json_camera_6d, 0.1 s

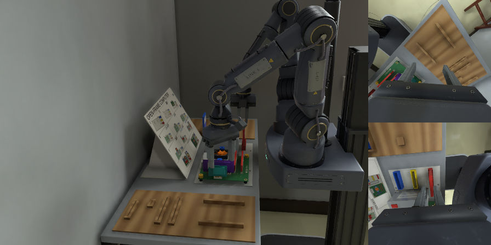R 266 -9 1562, 5 94 34, 98 2 -19, 19. L 120 121 1104, 6 94 35, -85 23 -48, 70. Base. Camera 679, -5 -94 -35
{"right": {"position": [0.266, -0.009, 1.562], "rotation": [0.184, -0.342, 0.921, 0.982, 0.019, -0.189], "gripper": 0.019}, "left": {"position": [0.120, 0.121, 1.104], "rotation": [0.527, 0.269, -0.806, -0.848, 0.229, -0.478], "gripper": 0.070}, "base": [0.000, 0.000, 0.000]}

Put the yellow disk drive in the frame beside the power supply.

{"right": {"position": [0.244, -0.035, 1.569], "rotation": [0.184, -0.344, 0.921, 0.982, 0.017, -0.190], "gripper": 0.023}, "left": {"position": [0.120, 0.121, 1.104], "rotation": [0.527, 0.269, -0.806, -0.848, 0.228, -0.478], "gripper": 0.070}, "base": [0.000, 0.000, 0.000]}
